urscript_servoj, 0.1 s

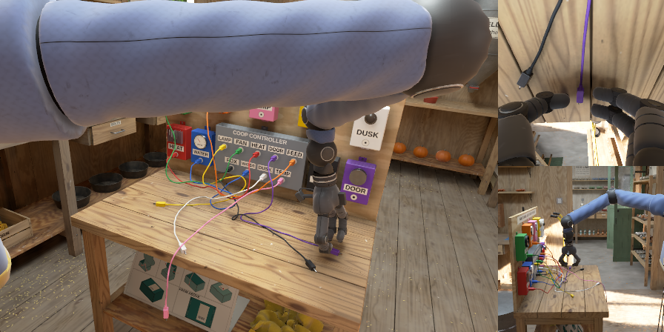R joints 104 48 -125 95 -75 -5 134, 780 -496 25, 2 -27 -96, 100 3 1, 34, tips 0 -29 159, 15 28 160, -15 27 160. Torso joints 722. Base. Camera -6 -683 542, 80 48 -37, 54 -84 8
servoj([1.8074, 0.8418, -2.1739, 1.6529, -1.3137, -0.0896, 2.3309])
rq_move(198)
set_thumb([0.000, -0.029, 0.159])
set_index([0.015, 0.028, 0.160])
set_middle([-0.015, 0.027, 0.160])
set_torso([0.722])
set_base([0.000, 0.000, 0.0000])

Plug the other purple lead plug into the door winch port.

servoj([1.8004, 0.8368, -2.1742, 1.6451, -1.3151, -0.0843, 2.3276])
rq_move(210)
set_thumb([0.000, -0.025, 0.159])
set_index([0.015, 0.023, 0.160])
set_middle([-0.015, 0.023, 0.160])
set_base([0.000, 0.000, 0.0001])
